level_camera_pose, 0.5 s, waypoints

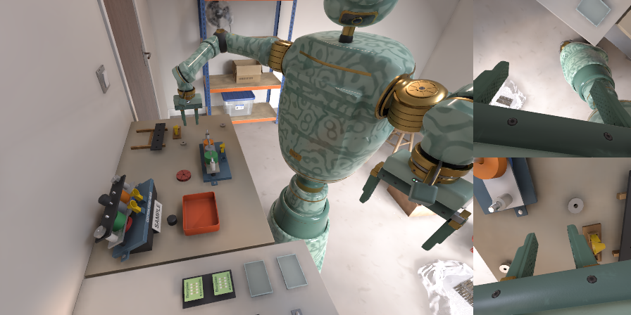R -191 511 866, 1 100 1, -98 1 -20, 41. L 303 351 258, 0 100 0, -54 0 84, 110. Base. Camera 1528, 1 63 77, 100 -2 0
R452628467501600501402501480041 L576588314500600500446500584110 B500500500

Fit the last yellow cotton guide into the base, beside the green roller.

R429633482501600502402501479041
